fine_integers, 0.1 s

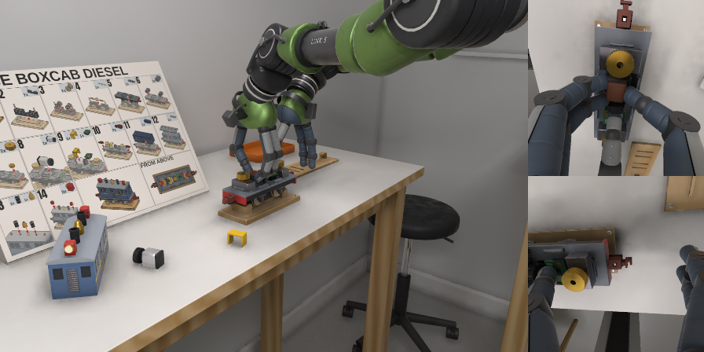R 554 -89 68, 1 13 -99, -1 -99 -13, 126, tips 0 -75 145, 12 74 146, -12 74 146. L 555 22 78, -3 0 -100, 100 -2 -3, 13, tips 0 15 144, 12 -15 146, -12 -14 147. Base. Camera 26 689 351, 58 -76 -31, -79 -61 2
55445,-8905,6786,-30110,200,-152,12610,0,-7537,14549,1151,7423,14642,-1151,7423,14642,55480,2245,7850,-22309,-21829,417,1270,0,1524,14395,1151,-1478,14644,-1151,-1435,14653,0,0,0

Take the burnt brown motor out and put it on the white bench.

55210,-9237,5995,-30508,253,-51,11718,0,-5838,15096,1152,7412,14650,-1152,7412,14650,55593,2247,8371,-22318,-21829,386,8,0,-1855,12310,1151,1438,13063,-1151,1578,13059,-14,2,0
